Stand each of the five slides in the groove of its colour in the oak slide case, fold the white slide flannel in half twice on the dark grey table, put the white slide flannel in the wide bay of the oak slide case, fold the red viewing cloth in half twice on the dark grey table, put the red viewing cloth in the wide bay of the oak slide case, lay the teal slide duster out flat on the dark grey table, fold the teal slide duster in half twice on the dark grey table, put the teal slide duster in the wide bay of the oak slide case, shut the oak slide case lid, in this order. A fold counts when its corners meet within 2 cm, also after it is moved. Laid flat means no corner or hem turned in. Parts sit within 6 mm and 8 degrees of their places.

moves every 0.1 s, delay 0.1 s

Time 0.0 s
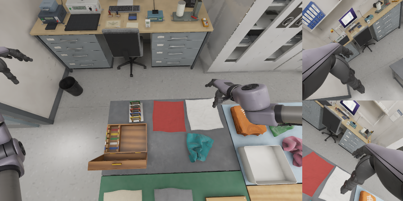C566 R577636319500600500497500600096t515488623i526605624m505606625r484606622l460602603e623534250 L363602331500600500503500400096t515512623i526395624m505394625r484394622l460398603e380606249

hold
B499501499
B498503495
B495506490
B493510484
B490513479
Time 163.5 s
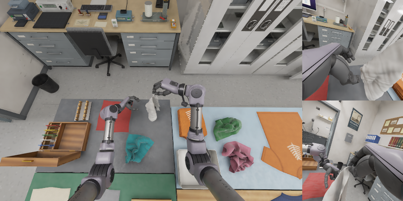C566 R510646328436576499433444549000t515543622i521555625m505552624r488543556l472540551e557646241 L479695329579562499500499400052t515487624i524420625m505419626r489460566l473462560e452650226

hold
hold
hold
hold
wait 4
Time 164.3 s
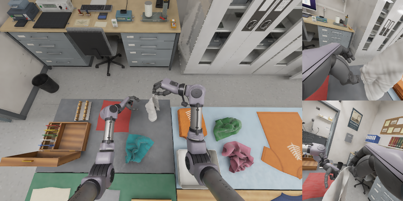C566 R510646328436577499433444549000t515543622i521555625m505552624r488543556l472540551e557646241 L479695329579562499500499400052t515487624i524420625m505419626r489460566l473462560e452650226

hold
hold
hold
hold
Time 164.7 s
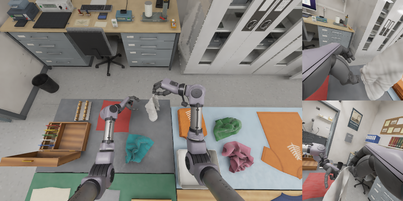C566 R510646328436576499433444549000t515543622i521555625m505552624r488543556l472540551e557646241 L479695329579562499500499400052t515487624i524420625m505419626r489460566l473462560e452650226

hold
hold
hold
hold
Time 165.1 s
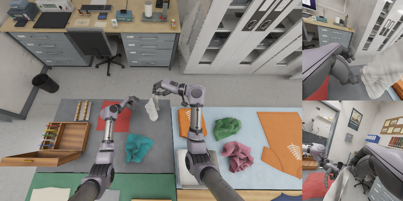C566 R510646328436576499433444549000t515543622i521555625m505552624r488543556l472540551e557646241 L479695329579562499500499400052t515487624i524420625m505419626r489460566l473462560e452650226

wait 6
R500499499503499500500
R500499498507497499500
R501499498509496499500
R501499498509495499500
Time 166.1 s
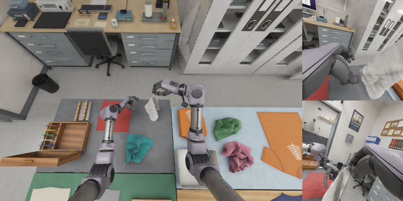C566 R510646327436577502432442545000t515543622i521555625m505552624r488543556l472540551e557646241 L479695329579562499500499400052t515487624i524420625m505419626r489460566l473462560e452650226

R500498498509495499500
R500498498510495500500
R500498498511494500500
R500499498511494499500 L500500500
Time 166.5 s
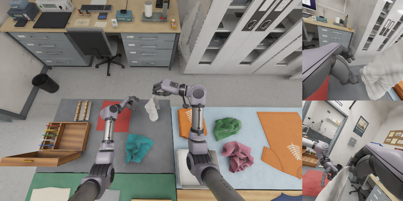C566 R510645327436577508429437531000t515543622i521555625m505552624r488543556l472540551e559646240 L479695329579562499500499400052t515487624i524420625m505419626r489460566l473462560e452650226

R500498498512494499500
R501498498512493499500
R501498497513493499500
R500498497513493499500
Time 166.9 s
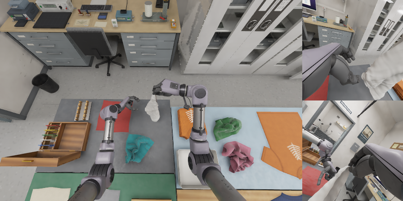C566 R511644326436575516426434513000t515543622i521555625m505552624r488543556l472540551e561646241 L479695329579562499500499400052t515487624i524420625m505419626r489460566l473462560e452650226

R500499497513493499500
R501498498513493499500
R501498498513493499500
R500498497514493499500
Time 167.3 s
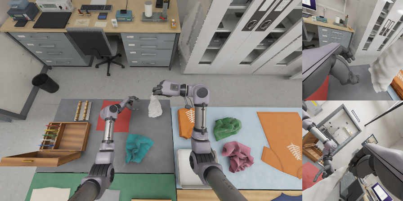C566 R511643325435572524425435492000t515544622i521554625m505552624r488543556l472540551e562646242 L479695329579562499500499400052t515487624i524420625m505419626r489460566l473462560e452650226

R500498497514493499500
R501498497514492499500
R501499498514492499500
R501498498514493499500
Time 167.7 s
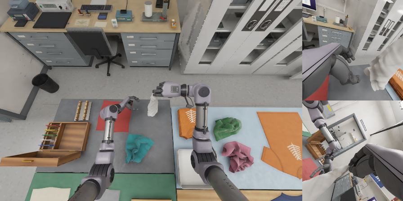C566 R511642324433567532426440471000t514543622i521554625m505552624r488543556l472540551e564646242 L479695329579562499500499400052t515487624i524420625m505419626r489460566l473462560e452650226

R501498498514493499500
R501498497514493499500
R501499498513493499500
R500499498513493499500
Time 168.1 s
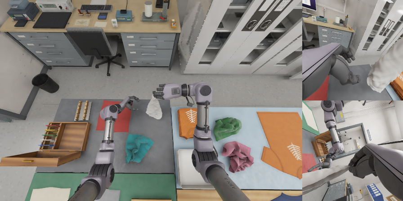C566 R511641324430560538430449451000t514543622i521554625m505552624r488543556l472540551e565645243 L479695329579562499500499400052t515486624i524420625m505419626r489460566l473462560e452650226

R500498498513493499500
R501498498513493499500
R501499498513493499500
R501499498513493499500
